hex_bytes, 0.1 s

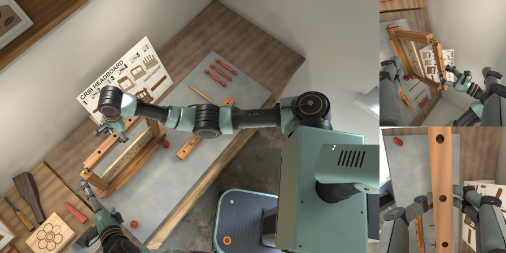R -273 1063 375, -14 98 -13, -77 -2 64, 24, tips 0 -21 145, 12 20 146, -12 20 146. L -274 929 128, -46 57 67, -33 -82 47, 126, tips 0 75 145, 12 -74 147, -12 -74 147. Base. Camera 1415, 0 93 36, 100 0 0

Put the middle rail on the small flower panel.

8067FB80F80F7F9814ED7800800800800800800800800800800800800800800800000800800800800800800800800800800800800
